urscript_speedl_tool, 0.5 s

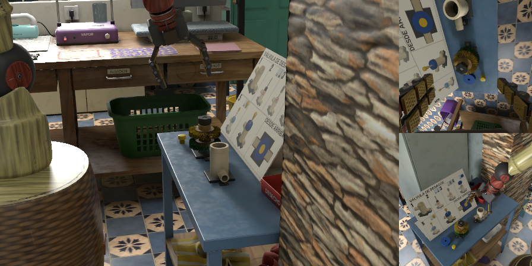R -42 342 1441, 26 91 33, -95 29 -7, 110. Camera 588, 0 33 94, 100 1 0

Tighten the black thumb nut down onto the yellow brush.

speedl(in_tool([0.002, 0.002, -0.003, 0.00, 0.00, 0.00]), a=5)
rq_move(43)
